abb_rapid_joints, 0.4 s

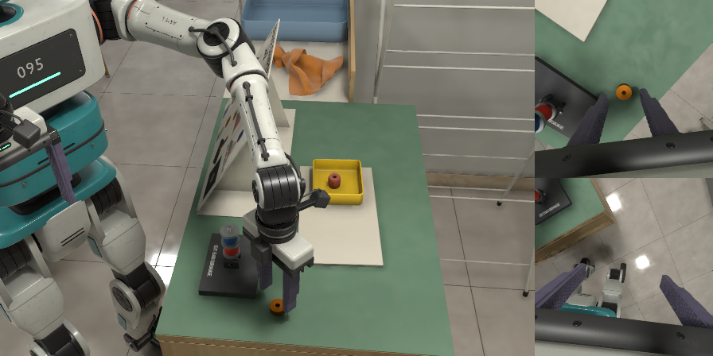R joints 105 43 -75 121 -67 106 -98, 338 -158 278, 0 0 -100, 0 -100 0, 128. L joints 94 7 -120 47 114 -72 116, 603 110 51, -1 0 -100, 99 -16 -1, 55. Torso joints 397. Base. Camera 1024 -371 892, -50 56 -66, 75 66 -2
T_ROB_R: MoveAbsJ [105.0,43.2,-74.9,120.7,-67.0,105.6,-97.9], vmax, fine, tool0;
T_ROB_R: g_MoveTo 128.0;
T_ROB_L: MoveAbsJ [94.3,7.0,-119.8,47.4,114.3,-72.4,116.1], vmax, fine, tool0;
T_ROB_L: g_MoveTo 54.5;
Set_torso [397.4];
Set_base [0.0,0.0,0.0];

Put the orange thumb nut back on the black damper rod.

T_ROB_R: MoveAbsJ [104.9,43.2,-74.9,120.6,-67.0,105.6,-98.0], vmax, fine, tool0;
T_ROB_L: MoveAbsJ [93.5,7.1,-120.0,47.6,113.6,-71.3,116.4], vmax, fine, tool0;
Set_base [-0.2,0.1,0.0];
